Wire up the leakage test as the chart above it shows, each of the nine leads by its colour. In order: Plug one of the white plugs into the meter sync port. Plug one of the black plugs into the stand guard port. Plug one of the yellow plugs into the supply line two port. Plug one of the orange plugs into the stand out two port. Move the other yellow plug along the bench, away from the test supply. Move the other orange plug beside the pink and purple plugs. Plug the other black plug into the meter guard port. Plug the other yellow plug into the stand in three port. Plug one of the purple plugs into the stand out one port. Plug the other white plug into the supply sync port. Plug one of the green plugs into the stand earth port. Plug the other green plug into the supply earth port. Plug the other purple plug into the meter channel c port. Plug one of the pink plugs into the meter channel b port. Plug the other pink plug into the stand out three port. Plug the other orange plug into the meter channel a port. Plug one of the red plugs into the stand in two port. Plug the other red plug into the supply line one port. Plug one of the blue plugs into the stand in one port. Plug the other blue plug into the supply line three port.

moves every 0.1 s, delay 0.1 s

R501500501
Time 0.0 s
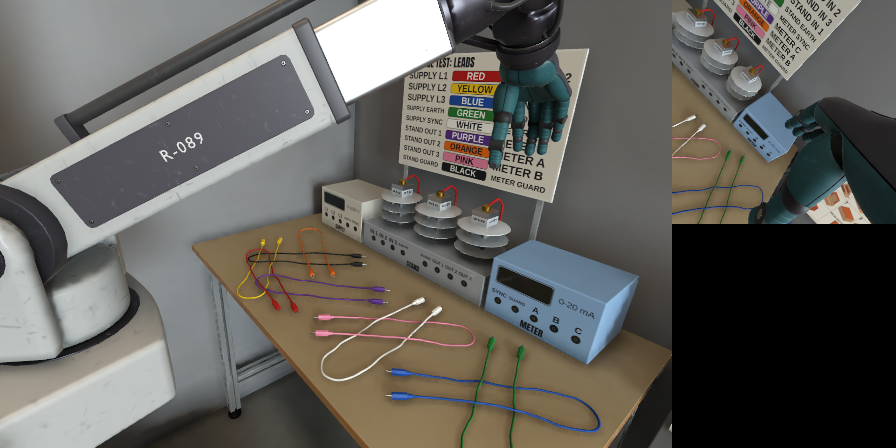C521 R560522383499600500567501574093t515490622i521603619m504605623r487605619l472601598e522482358

Rm500499500
Ri498500500m500485501r500493502l500498501
Ri496500500m500461494r500464501l501481507
Ri495500500m501443477r501442485l504457503
Rm502450466r503440464l509440482
Rm502472471r504463462l509453467
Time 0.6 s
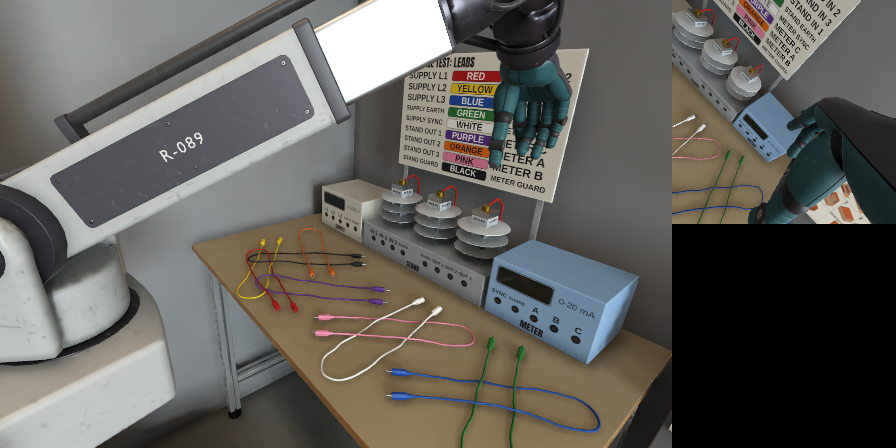C521 R560522383499600500567501574070t515490622i516603619m505547603r489546606l475557602e522482358

Rr503485473
Rm501497494r501498490l502495488
Rm500499498r500499495l502498494
R500506504500502501500t500504500i500497501r500499497
R499516509501506501500t500508500i499494502
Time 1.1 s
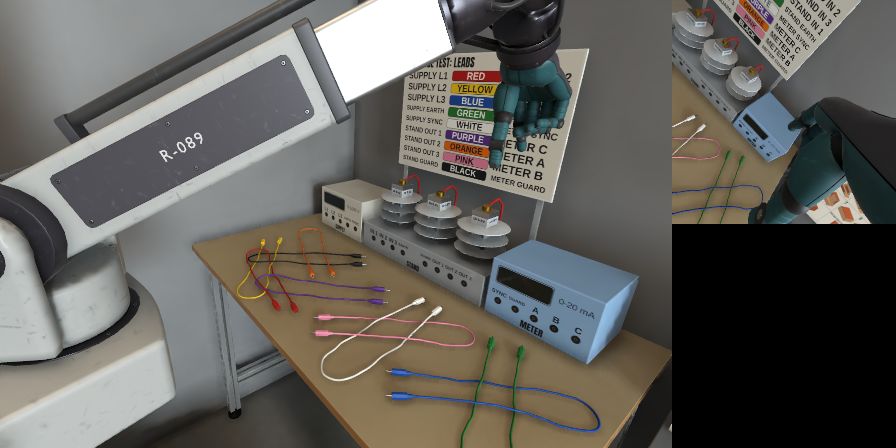C521 R560523384499600500568501574064t515491622i516603619m506536587r491532579l481532572e522483359

R498528517502513502500t500510500i499491503
R497539523503520504500t500510499i499490502
R496547527504525504500t500510496i500490497
R495552529505528504500t500511489i500490491
R495554531506529503500t500510487i501490486
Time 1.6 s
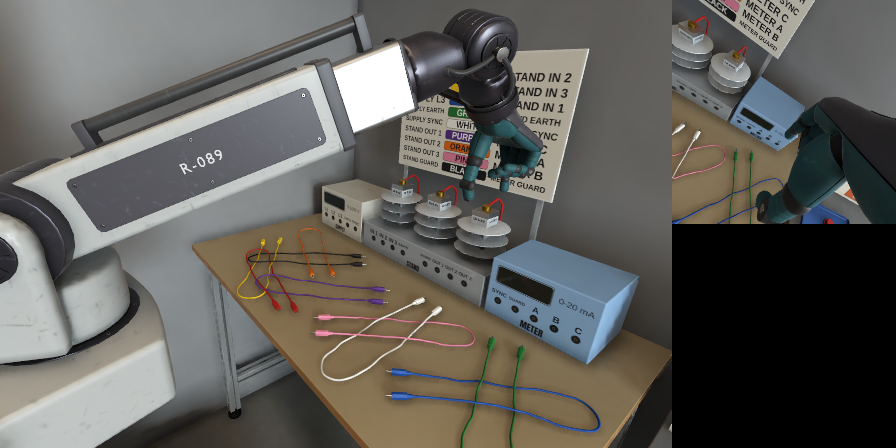C521 R558544395493600507590503543038t515508617i515587618m506536587r491531578l482532571e515501371

R495554531507530503500t501509489i501490487
R495555531507530502500t501509493i501490492
R495554531507530501500t501510495i501490497
R494555532507529501500t501510497i501491499
R494554532507529500500t501510498i501490499
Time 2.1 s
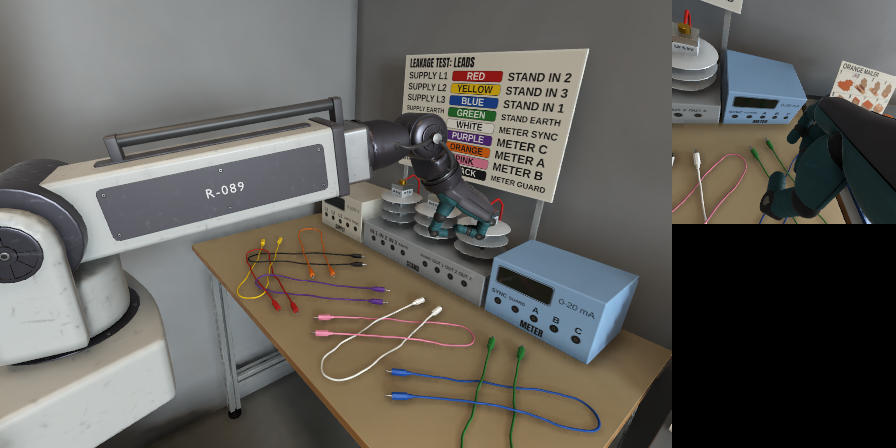C521 R555570411497598521600504495017t517522605i517572605m506536587r491531578l482532571e507521386

R495555532507529499500t501506500i501495500
R495555531507530499500t501501500i501496500
R495552530506529498500t500499500
R495547528506527498500t500501500
R497539523505521498500t500503500
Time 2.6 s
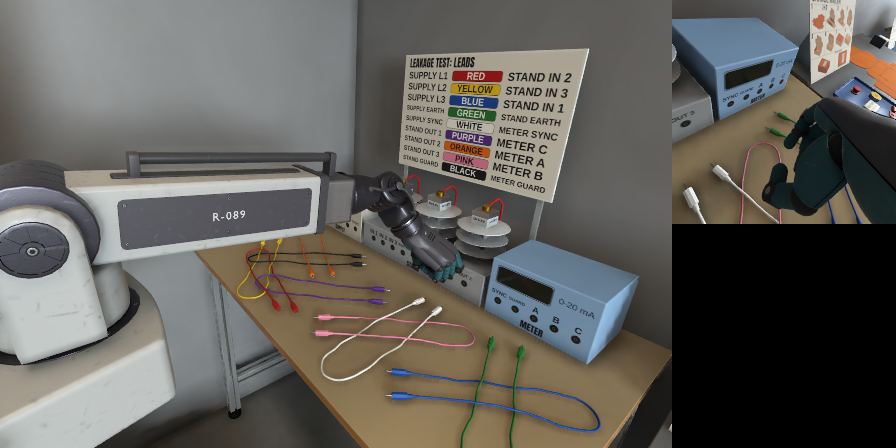C521 R552599427514594531584506445007t518528604i518564605m506536587r491531578l482532571e501546407

R498529516503515499500t500501499i500497498m500500499r500500499
R499517509501508500500t501505498i501493497m500499497r500499497l501500498
R500507504501503500500t500501500i500499500m500500501r500500499l500501500
Rt500503499i500499499m500500499r500500499l501500500
Rt499499501i499504502m500501501r500501501l500500501
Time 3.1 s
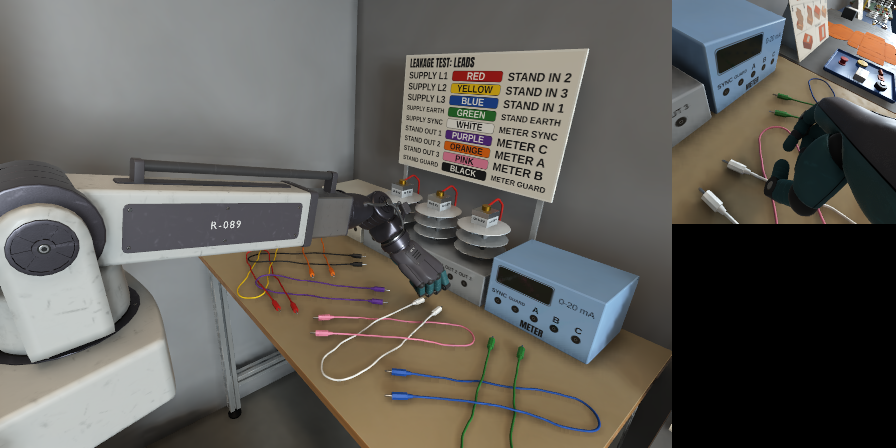C521 R552610433522592531572507431001t518533603i519561604m506536586r491531577l482532570e500558419

Ri499503501
Rt500499501m500500501
hold
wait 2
R506508505500497500500
R511516511500494500500
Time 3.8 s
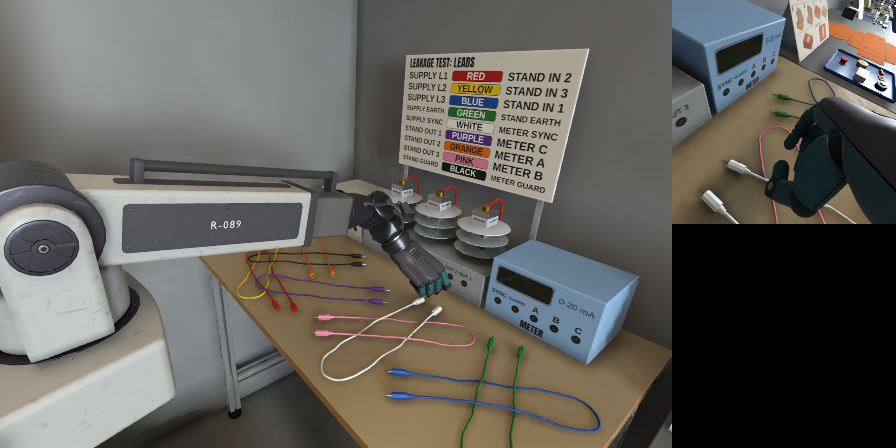C521 R552610433521592532572507431003t518532604i518564605m506536587r492532578l482532570e501558419

R514522514500490500500
R514524515500486500500
R514525514500484500500
R513526513500486500500
R510528511500490500500
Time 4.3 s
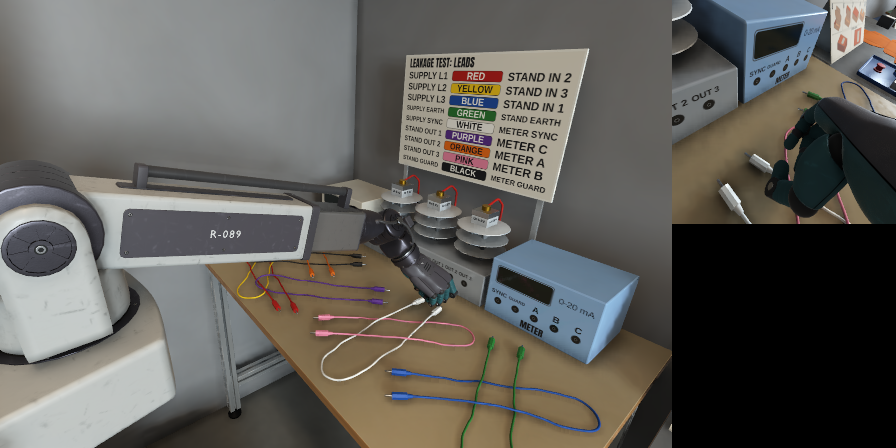C521 R558621440514593535584507447003t518532604i518564605m506536587r492532578l482532570e507567420

R507529508500495500500
R504525504
R502519501
R500510500
R500503500
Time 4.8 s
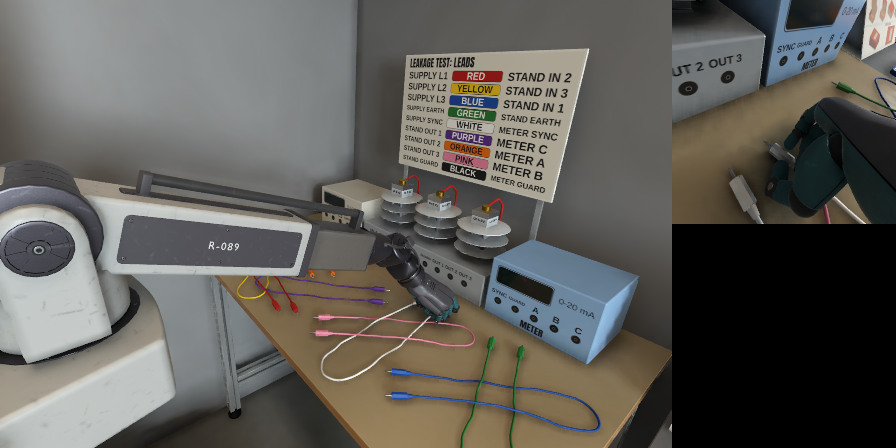C521 R561635444511593536589507455003t518532604i518564605m506536587r492532578l482532570e511579421

hold
hold
R501502500
R501504500
hold
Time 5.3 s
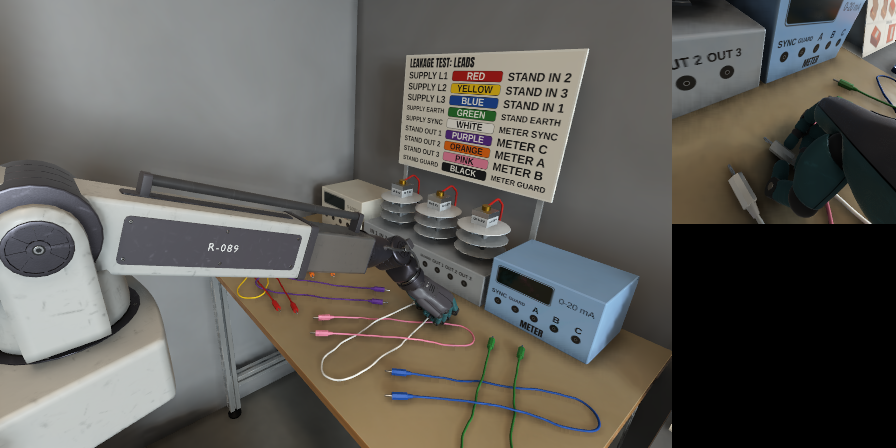C521 R561636444511593536589507455003t518532604i518563604m506536587r492532578l482532570e511580421

hold
hold
R500503500t500503500i500498501
R500504500t500505500i500497501
Ri500497501
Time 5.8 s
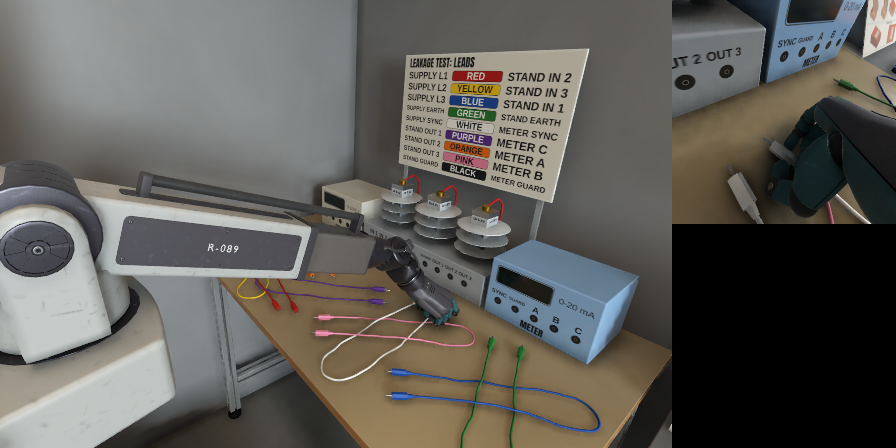C521 R561636444511593536589507455000t518533604i519561603m506536587r492532578l482532570e511580421

R500504501t500501499i500500501
Rt500504497i501497498m500499497r500499497l501500498
Rt500507496i501493497m500498496r500499496l502499496
Rt501508496i501493497m500498496r500499496
Rt501509496i501492497m500498496r500499496l502500496
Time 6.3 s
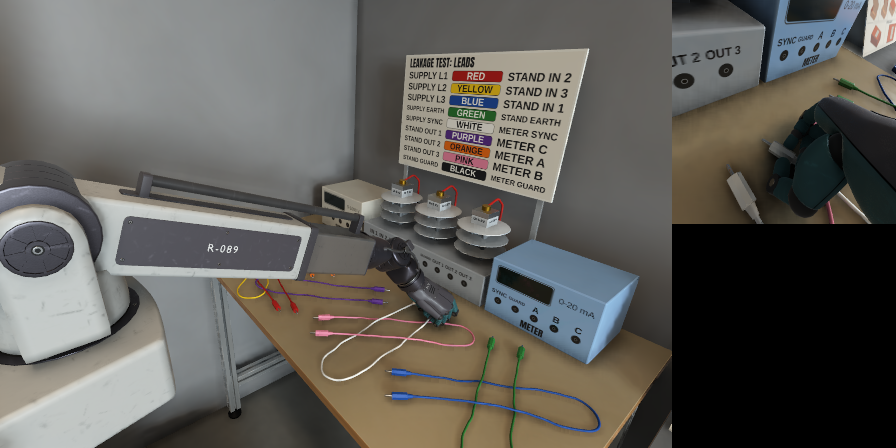C521 R561636444511593536589507455000t518536603i519559602m506535584r492531575l482531567e511580421

Rm500498496r500499496l502500496
Rm500499496r500499496l501499496
R501501500t501511495i502490495m500499496r500499496l501499496
R503493499t502516491i503485491m500499496r500499496
R506484498t502517490i503484490m500499496r500499496l500500498
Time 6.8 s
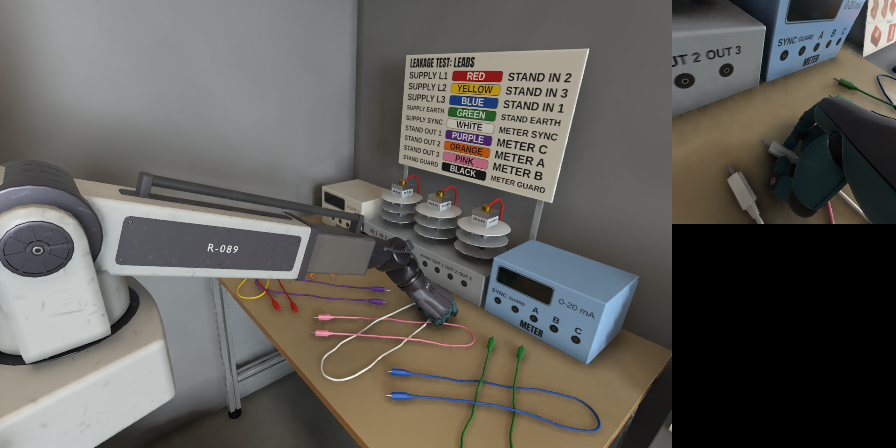C521 R561636444511593536589507455000t518537603i519559603m507533578r492529570l484530561e511579421

R509477497500502500500t502514492i502487492m500499496r500499496l500500498
R511477496500504501500t502509496i501492496m500499496r500499496l500500498
R513479494500509502500t502508496m500500496r500500496l500501498
R516483491500513502500
R519488489500516502500t502510495
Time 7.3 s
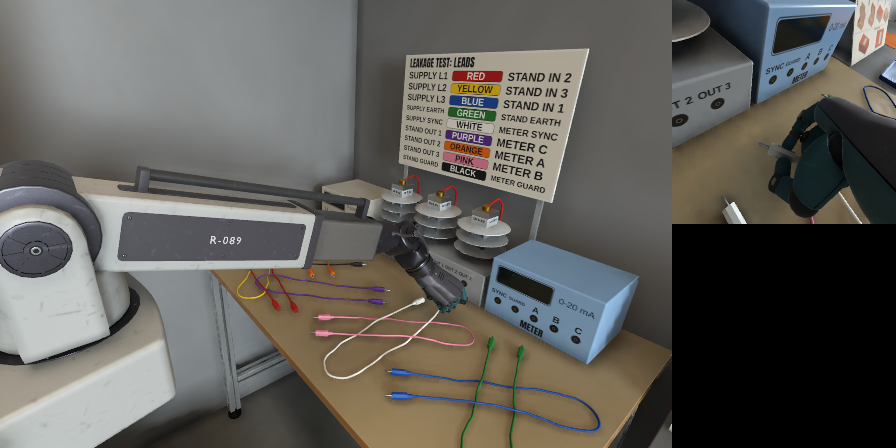C521 R567625441513593535584509446000t517536604i519559604m507532571r492528565l483530557e517569422

R521494487500517503500t502509495m500501499r500501498
R522498486500517503500t502511494i502490494
R523501487501516503500t502509496i502492495
R524503490501513502500i501492495
R524505493500509501500t502508496
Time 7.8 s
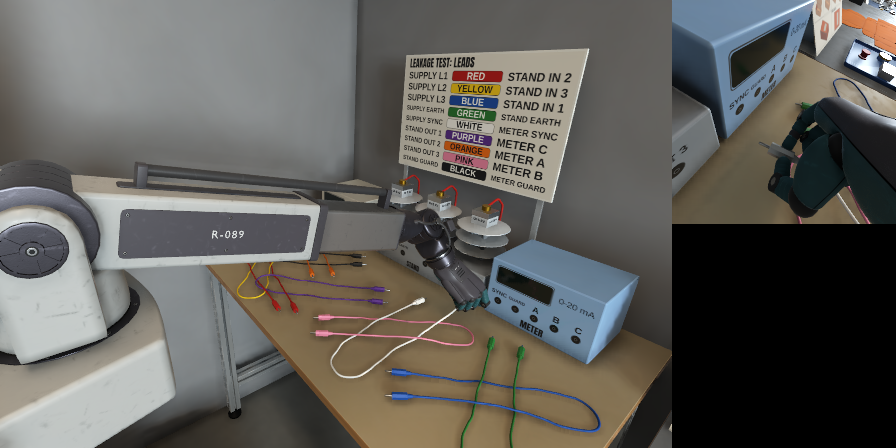C521 R578622434518593531564513424000t517536604i521559604m507533570r492529564l483531556e530567424

R522505500500505501500
R518504505
R511502505
R504501502
hold
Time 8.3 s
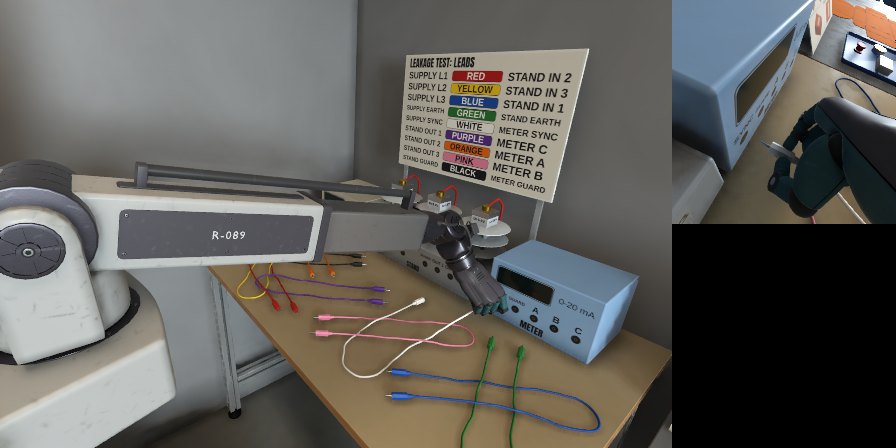C521 R587624435519593530558514420000t518536604i519559604m507533570r492529564l483531556e538569426

hold
hold
hold
R501502501501498498500
R502504501502496497500
R503505501502496496500
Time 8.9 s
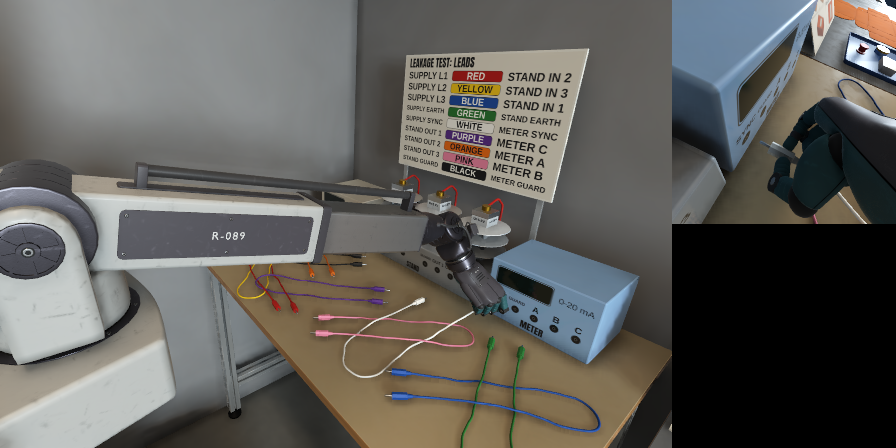C521 R587625435520592532561514422000t518536604i519559604m507533570r492529564l483531556e537570425

R504504501502496497500
R504503502502497497500
R504502502
R505501503
R505500503
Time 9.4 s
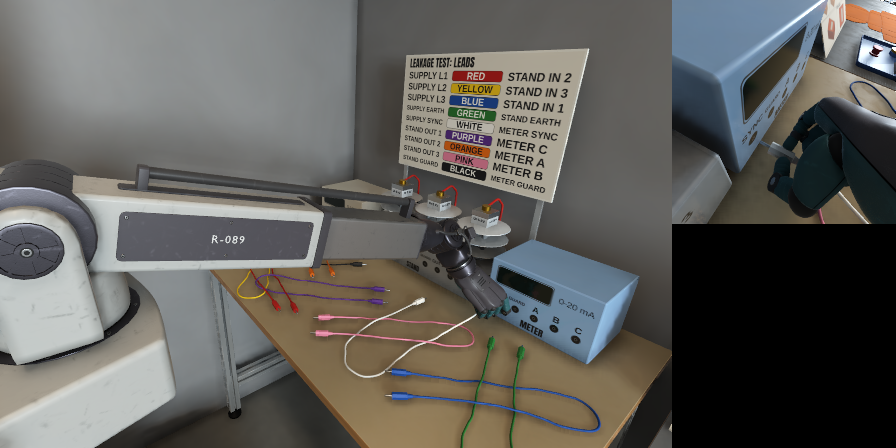C521 R590627436523591535565513425000t518536604i519559604m507533570r492529564l483531556e537572424

R505500503
R504500504
R505500504
R505500503
R505500503
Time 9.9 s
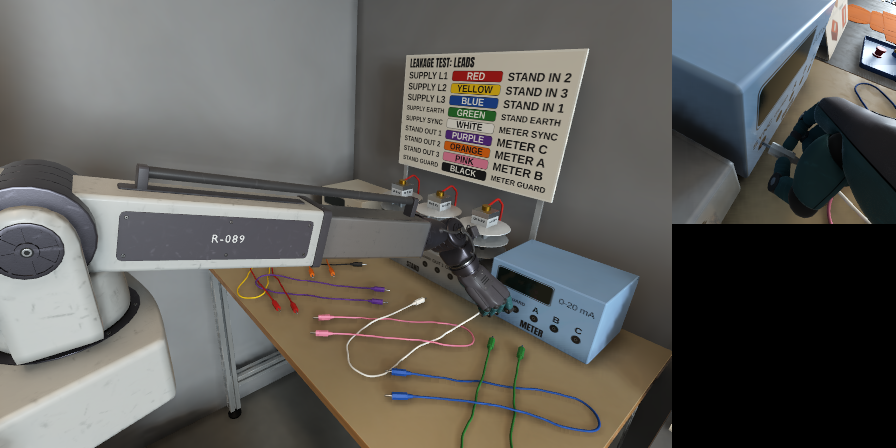C521 R592627437523591535565513425000t517536604i519559604m507533570r492529564l483531556e539572426

Rt503510495i502490494
Rt503512494i502488492
Rt504514493i503487491
Rt504516491i502485489
Rt503518489i501483488
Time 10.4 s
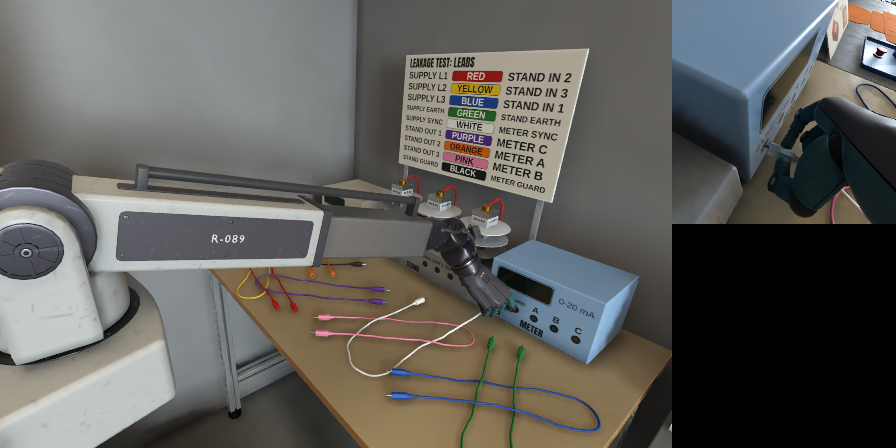C521 R592627438523591535565513425000t518536604i519558603m507533570r492529564l483531556e540572426

R502501502i504485489
R504501504500501500500t504520487i504483487
R505501505500503500500t505521486i505482486
R505501506500504500500i504482487
R506501507500503500500t505521487
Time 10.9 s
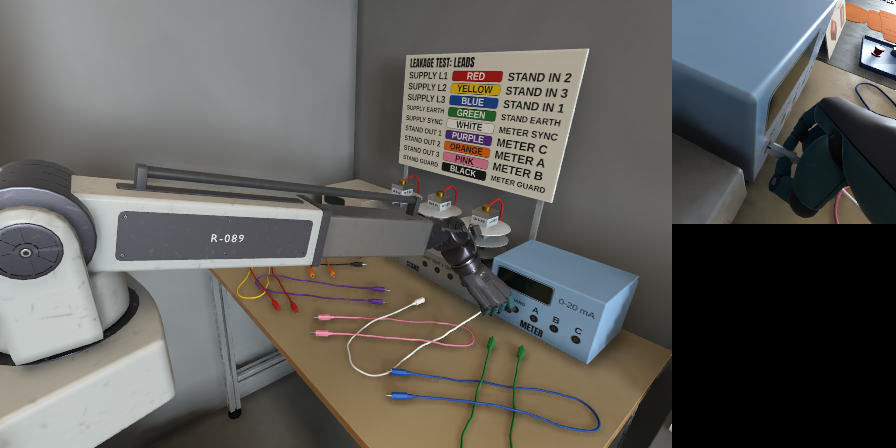C521 R593627439524591535562513422000t516537603i519558602m507533570r492529564l483531556e541573428

R507501508500503501500
R506502507
R504501505500501500500t504521486
R503501504500499500500
R500501501500496500500
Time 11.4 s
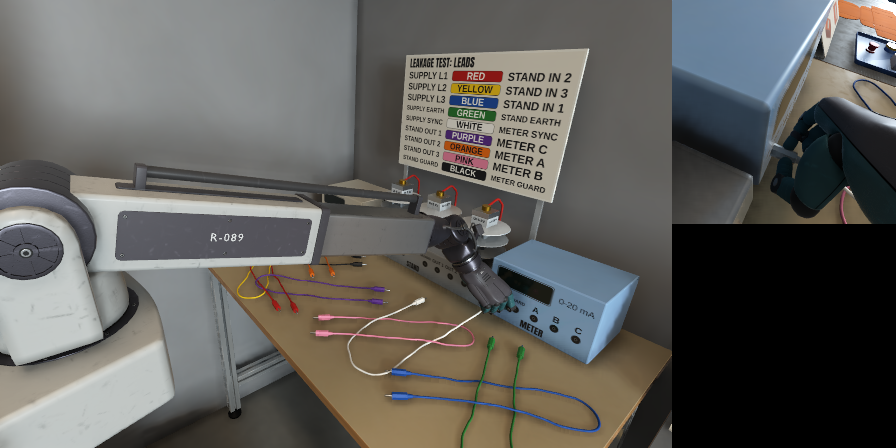C521 R594627439526590534559513420000t515537603i519558603m507533570r492529564l483531556e542573430

R499501500499494500500
R498501499499495501500
R498501499500497501500
hold
hold
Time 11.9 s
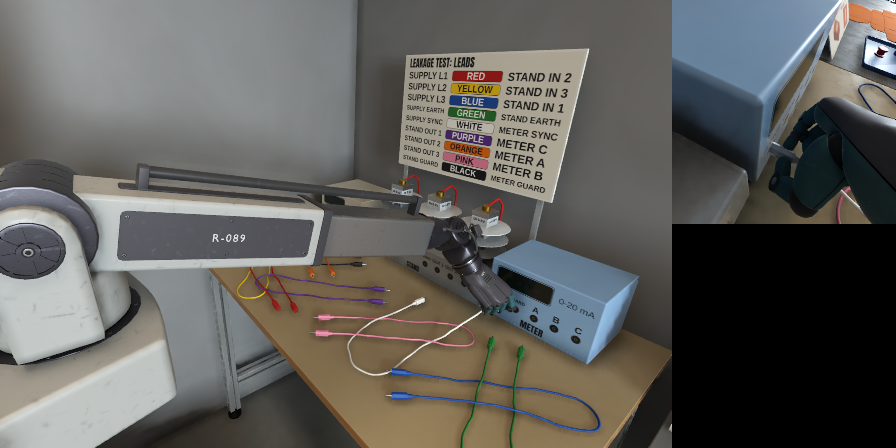C521 R594627439523591536564514424000t517537604i519558603m507533570r492529564l483531556e541572427

Rt502516490i503486491
R500501501500501500500t501505498i501496498
Rt500499500i500501500r500500501
Rr500501500
Rt500499500r500500499
R500499500t500499500i500500499r500500499
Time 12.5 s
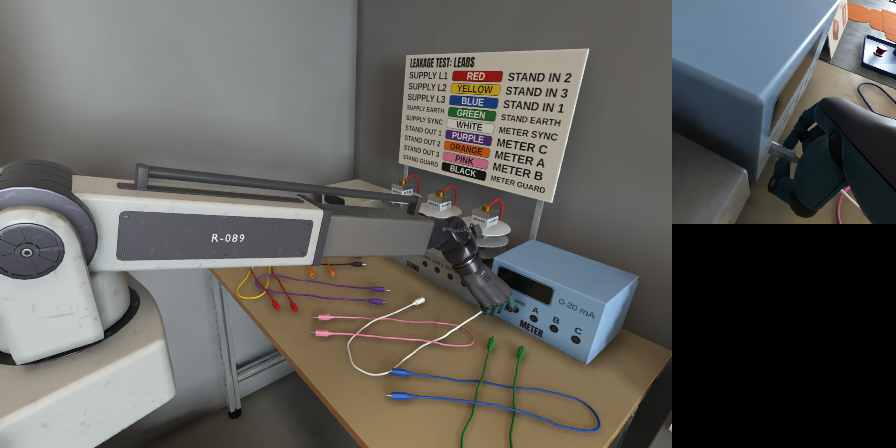C521 R593627439523591535563514424000t517535604i519560603m507533570r493529564l483531557e541572428

R497489498t500496499i500502500
R491479496t500496499
R477475493t500498500i500502501m500500502r500500501l500500501
R464477494499501500500i499501501m500501508r499499505l500500506
R454486511499503500500m500501511r499499507l500499507
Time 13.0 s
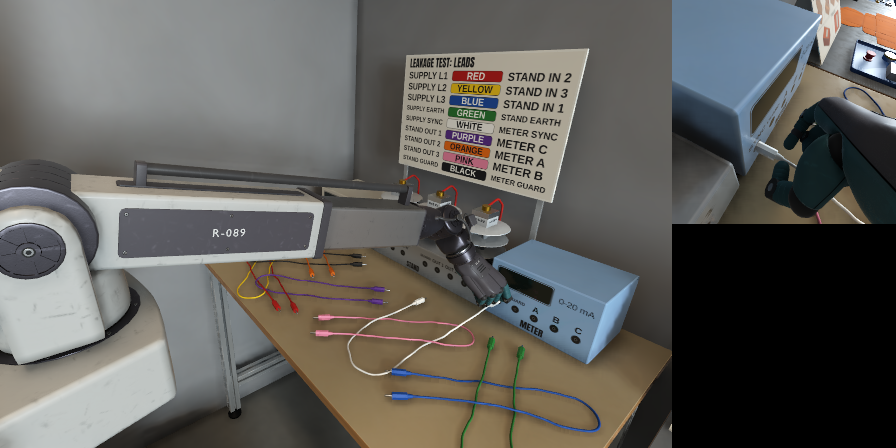C521 R584617437524591535563513423001t517532604i519563604m507533573r492529566l483531558e532564425

R449496532499504500500m500502511r499501509l500501507
R448501544499506500500m500502507l500501504
R449501547499506500500m500503504r500502505
R450501547499506501500m500501503r500502503l500501506
R450502547499507501500m499501503
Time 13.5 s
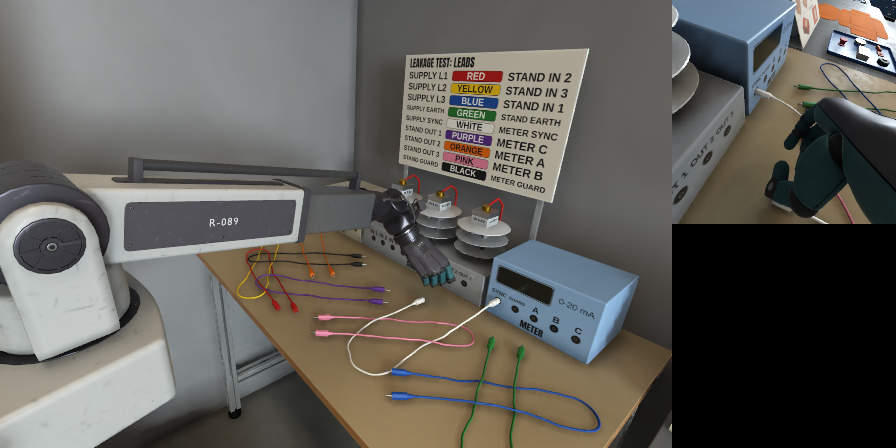C521 R557616457528591531555511417003t517532604i518563604m507536585r492531576l482532566e508563445

R449502548498507501500r500501501
R449501548498506501500
R450501548499506501500
R450501547499507501500
R450501547499506501500
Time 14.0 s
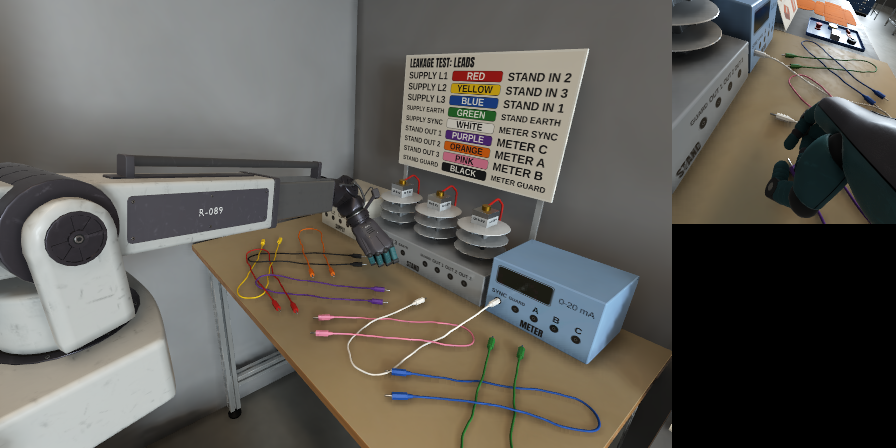C521 R529616481532592524544509411003t517532604i518563604m506536586r492532578l482532570e486564471

R450501547499506501500
R453501544499506501500
R458501540499506501500
R467501532499504501500
R477501522500503501500
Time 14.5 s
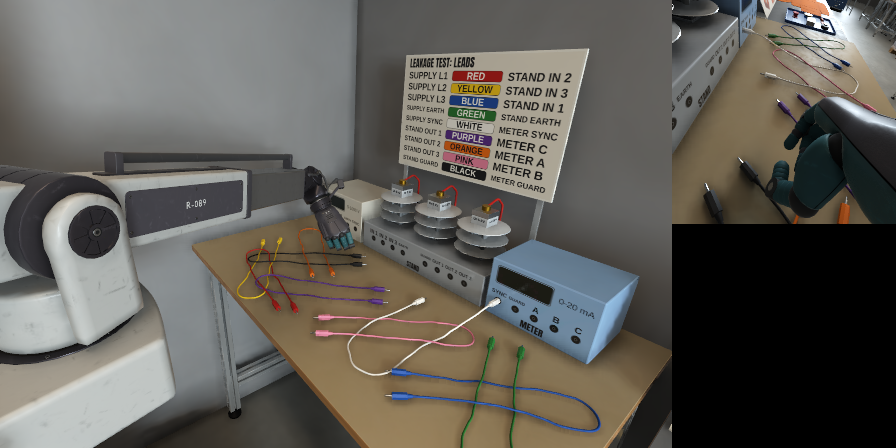C521 R506616502534592519535506406003t517532604i518563604m506536586r492532578l482532570e468564494

R489501511
R497500504
hold
hold
R509506499500503500500
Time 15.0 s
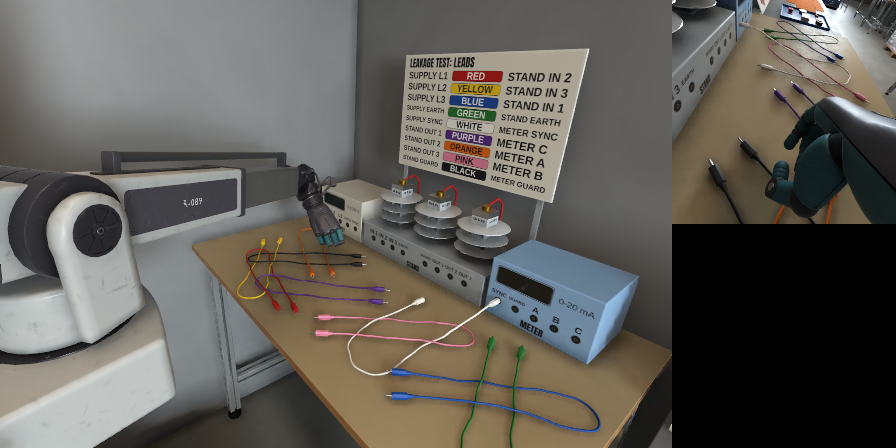C521 R502616505533592519533507406003t517532604i518563604m506536586r492532578l482532570e466564498

R517514499500507500500
R524522499500511501500
R528528498500513501500
R525532498500510500500
R517532498500505500500
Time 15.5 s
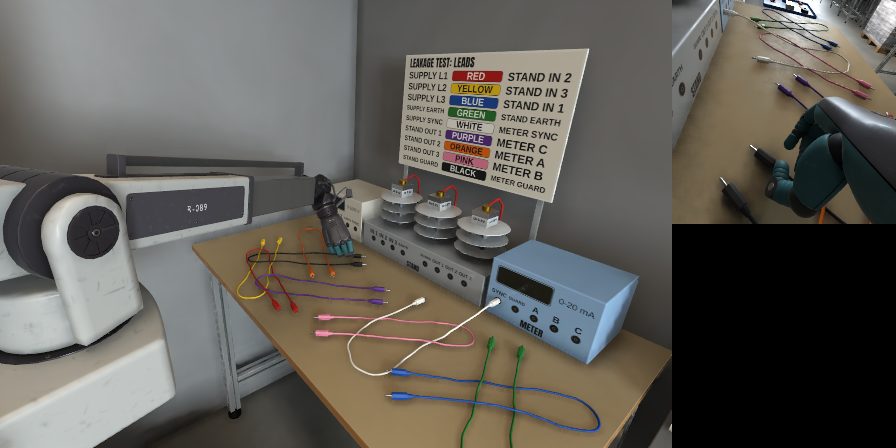C521 R514629504536593512516507401003t517532604i518563604m506536586r492532578l482532570e480576503

R508525499
R503518499
R501509499
R501506500i499502502
Ri499503503
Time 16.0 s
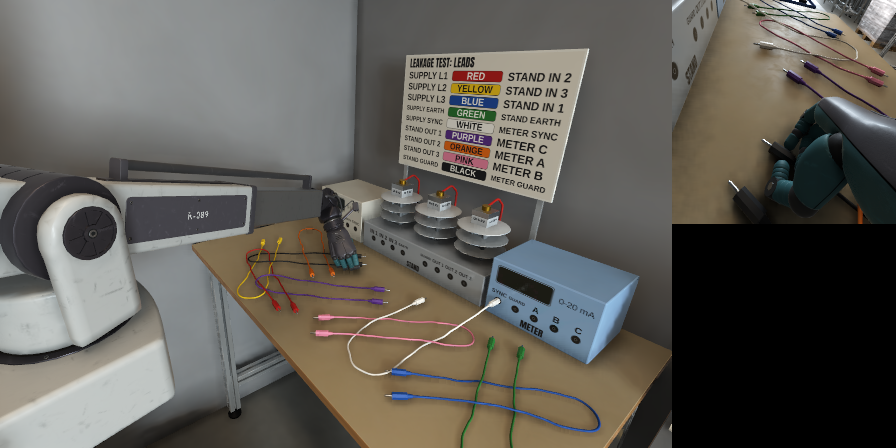C521 R516636504536593512515507401002t518532604i519562602m506536586r492532578l482532570e482582503

hold
Ri499503504
R501505501t500503500i500500502
R501504501t500505501i500498502
Rt500505500i500497501
Rt499502500i499501502
R501504500t500503498i500499500m500500499r500499499
Rt501506496i501495498m501498496r500499496l501499497
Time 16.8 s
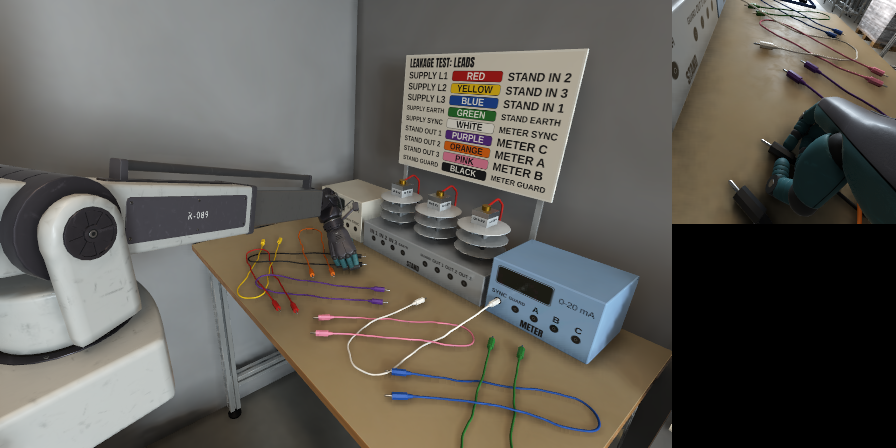C521 R516636504536593512514507401000t518534604i519560603m506536586r492532578l482532570e482582503

Rt501509496i501493497l501499496
Rm500498496r500499496l502499496
Rt500509496i501492497m500498496r500499496l502500496
Rm500498496r500499496l501500496
Rm500499496r500499496l501499496
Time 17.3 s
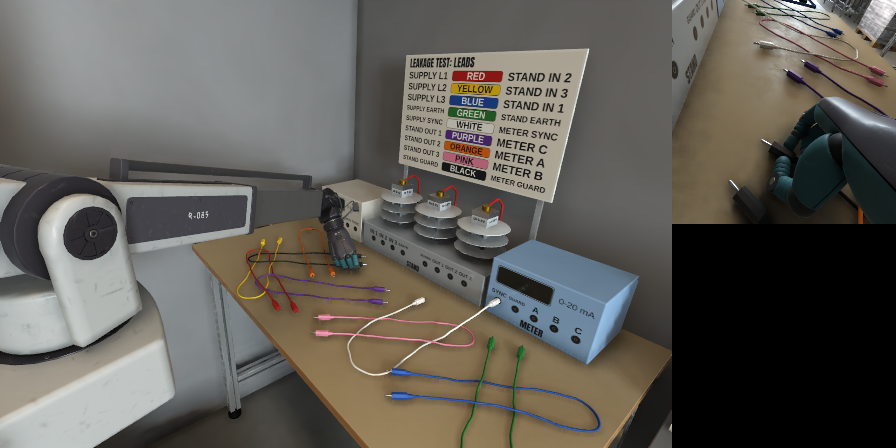C521 R516636504536593512514507401000t518536603i519559602m507533581r492530573l484531564e482582503

R497501500t501513493i502488494m500499496r500499496l500499497
R490497501t501517490i503485491m500499496r500499496l500500497
R485488500500499500500t502517490i502484490m500499496r500499496
R488474497500498500500m500500496r500499496l500501498
R498464492500495501500t503513493i501489494m500500496r500500496l500500498
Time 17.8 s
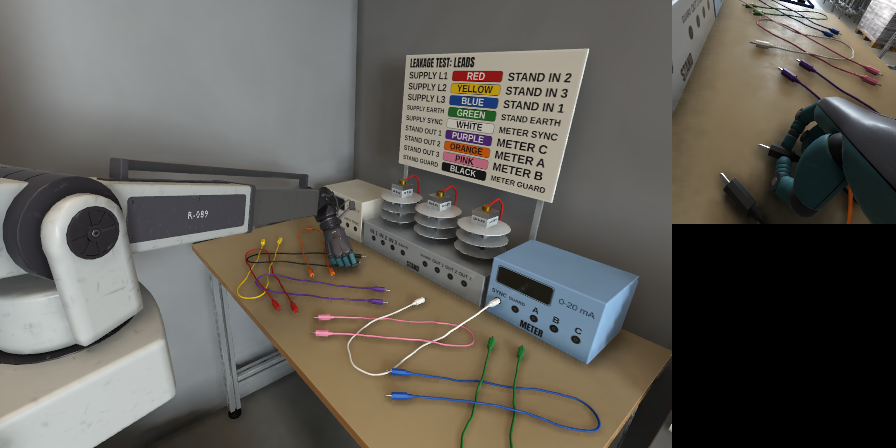C521 R511633504536593512515507401000t516537603i520558603m507532574r492529568l483530559e477577502

R514462486501491501500t503509496i501493497r500500496l500500498
R527468480502488501500m500500497
R536481474502487502500t502509495i501492495m500501498
R541492470501486502500
R543499469501486501500t501511494i502490494
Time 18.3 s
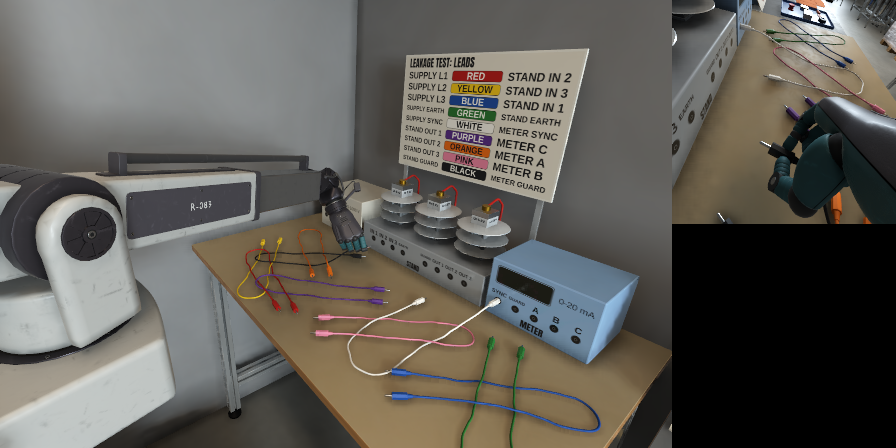C521 R523618494530593521534510406000t518536604i519559604m507532570r492528564l483531556e486564485

R543502469501486501500t502513493i503488493
R544504469501486502500t502515491i503487491
R543507474501487501500t503516490i504485490
R539512482501490501500t503518488i504484488
R532515491501494500500t503519488i504483488
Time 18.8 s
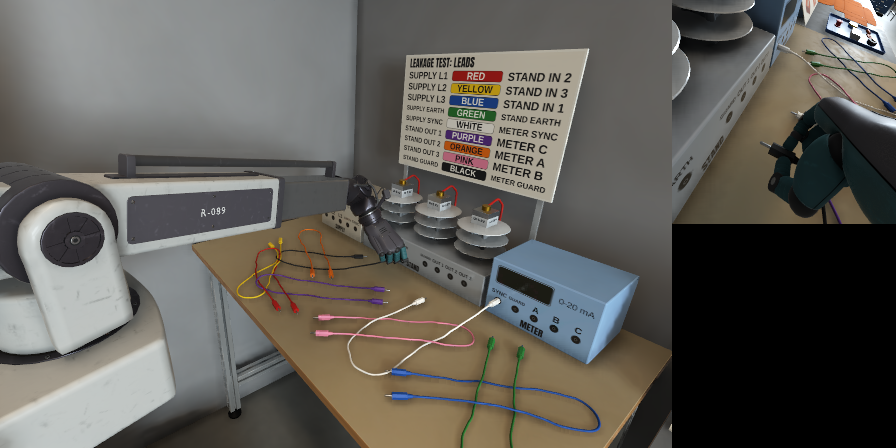C521 R545620480520594529555513418000t518537604i519558603m507532570r492528564l483531556e504566466

R522516500
R513513504
R505506503500500500500t503518489i504485489
R501501500t502513493i502489493r500500498
Rt502509496i502493496
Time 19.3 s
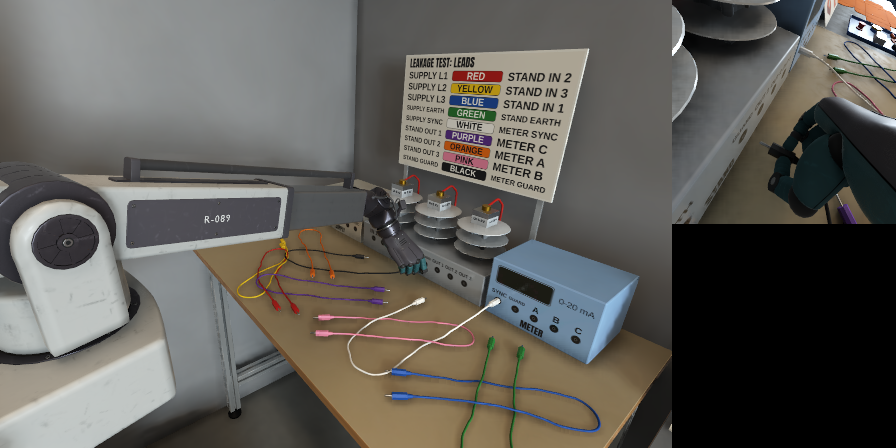C521 R553626480519594530558514420000t518537604i519558603m507532570r492528564l483531556e510570466

hold
Ri498492495
hold
R501500500
hold
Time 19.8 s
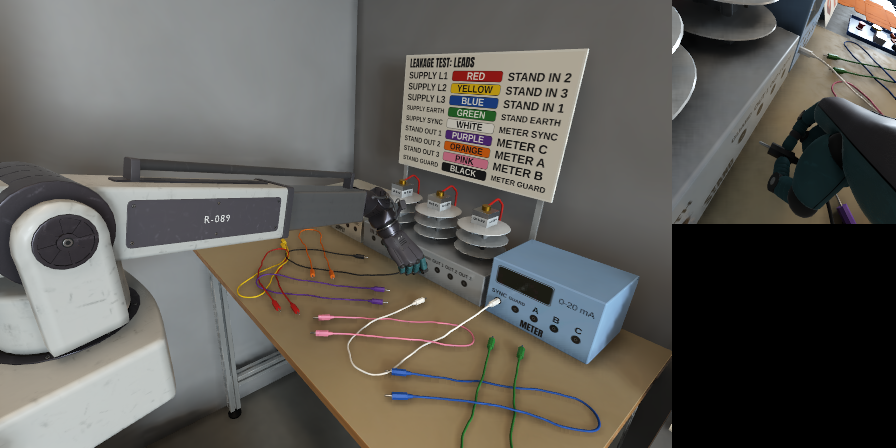C521 R553626480519593530558514420000t518536605i519559603m507533570r492528563l483531556e510570466

hold
hold
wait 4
R502501501501501499500
R503502502502502498500
R503502502502503497500
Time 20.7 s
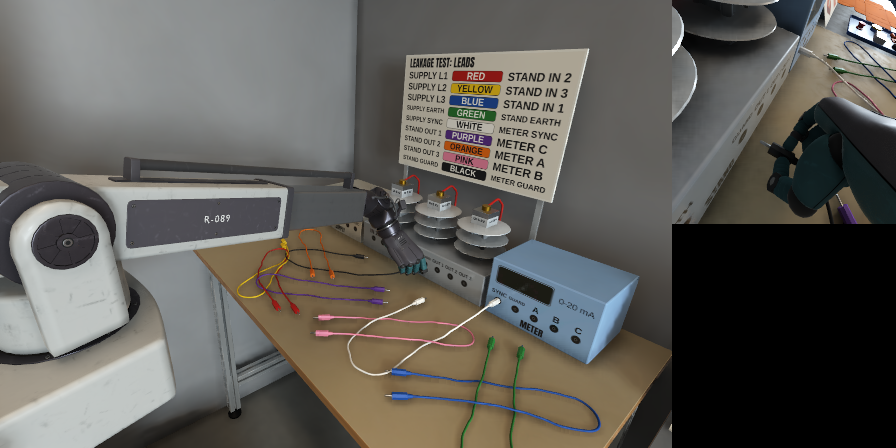C521 R554626480520593531558514419000t518536605i519558603m507533570r492528563l483531556e510571466

R504502502502503497500
R504502502
R504501502501501499500
R504501502
R504500503
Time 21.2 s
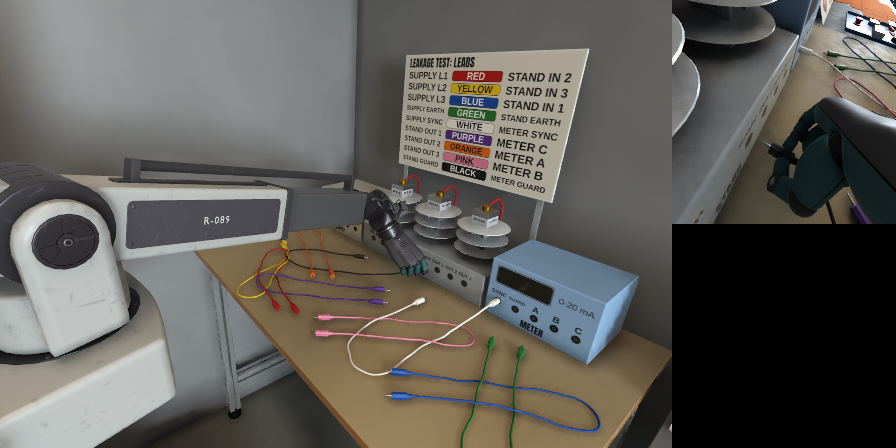C521 R555627482525591532555514418000t518536605i519558603m507533570r492528563l483531556e510572467

R505500503
R505500503
R505500502
R505500503
R505500503
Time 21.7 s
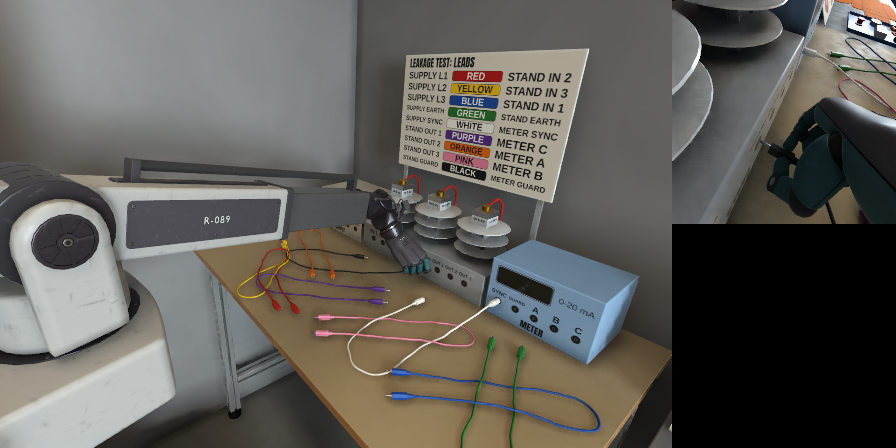C521 R557627483525591532555514418000t518536604i519558603m507533570r492528563l483531556e512572469

R501500500t502512493i502490494r499501499
Rt502513492i502489493
hold
Rt502513493
hold
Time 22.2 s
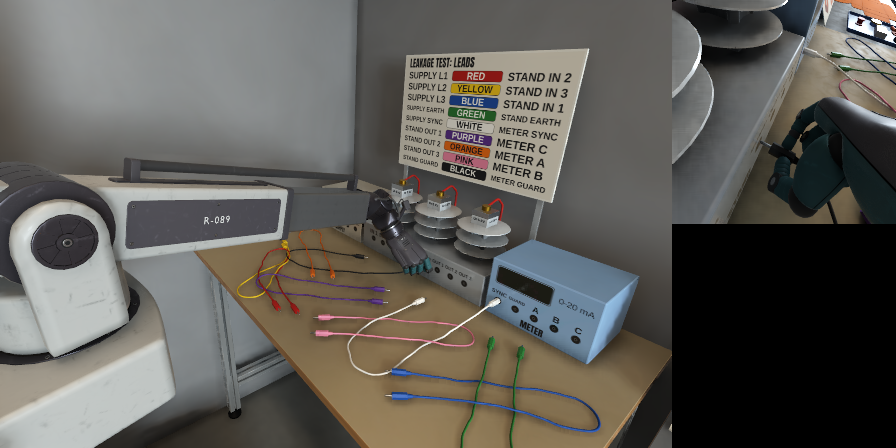C521 R557627483525591532555514418000t518536604i521558603m507533570r492529563l483531556e512572469

hold
Ri499488493
Rt503515491i499487491
Ri500486491
R500500499t503511494i500490494r500500499
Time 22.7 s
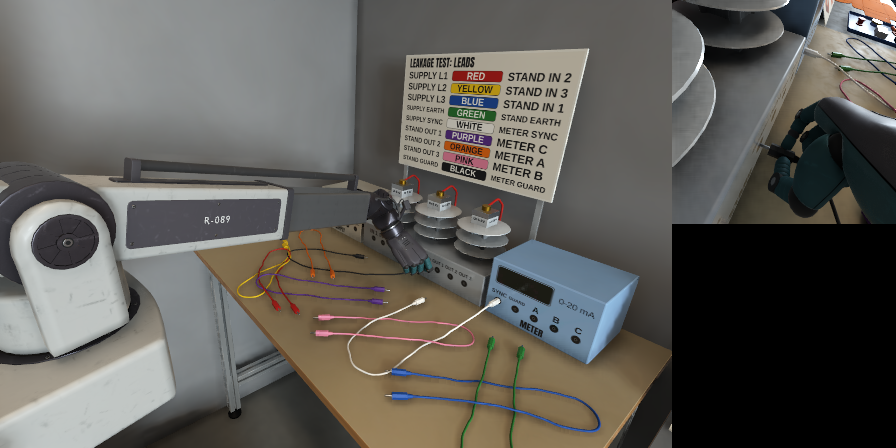C521 R558627483525591532555514418000t517537604i521558603m507533570r492529563l483531556e512572469

R498499498499501502500t503509495i500492495
R497499497498501503500i501493496
R498500498498501503500
R499500499
R502500501
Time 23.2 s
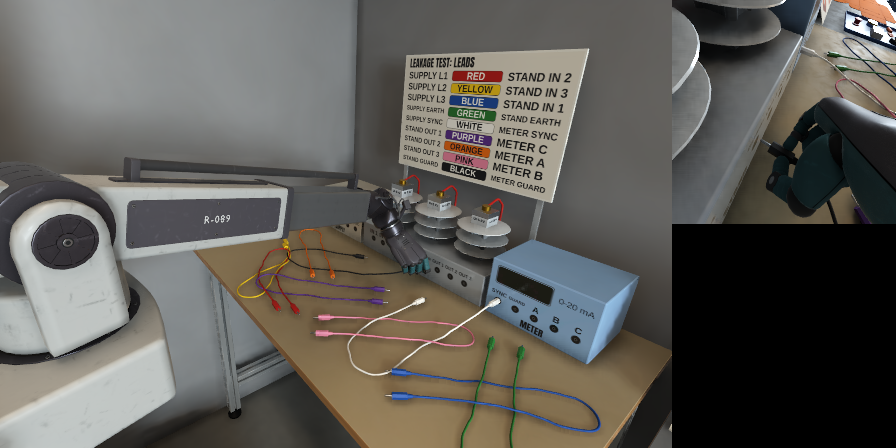C521 R556627482522593530553514417000t519536604i519559603m507533570r492529563l483531556e513571470

R504499502
R505500503
R505500503
R506500503t501510495i502491495
R501500500t501512494i502489493l501500501
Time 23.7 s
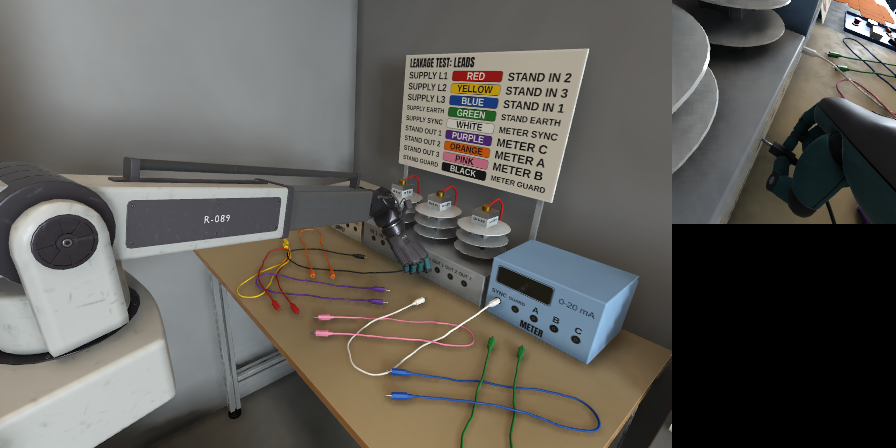C521 R557627483522593530553514417000t519536604i519559603m507533570r492529563l483531556e514571471

Rt502514493i503487492
Rt501514493
hold
Rt501514492
hold
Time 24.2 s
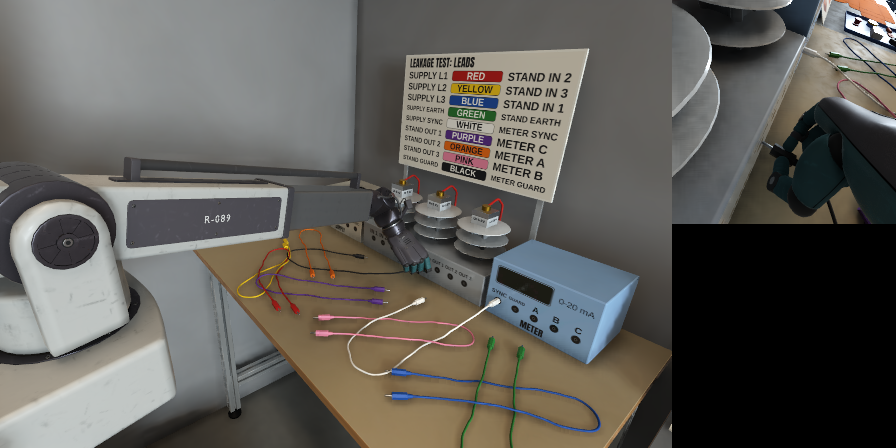C521 R558627483522593530553514417000t518537605i519557603m507533570r492529563l483531556e514571471

hold
Rt501510494i501493496
R499500498
R495500495
R492499493500499500500
